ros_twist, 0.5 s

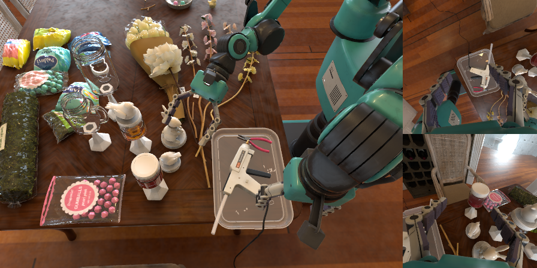R 665 290 222, 52 71 -47, 81 -59 0, 104. L 459 511 301, 0 0 -100, 99 -17 0, 90. Camera 633 635 789, -2 -51 -86, -100 3 1

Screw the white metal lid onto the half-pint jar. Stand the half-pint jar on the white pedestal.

right_twist: {linear: {x: -0.001, y: 0.000, z: -0.001}, angular: {x: 0.00, y: 0.00, z: 0.00}}
right_gripper: {position: 0.104}
left_twist: {linear: {x: 0.001, y: 0.000, z: 0.000}, angular: {x: 0.00, y: 0.00, z: 0.00}}
left_gripper: {position: 0.090}
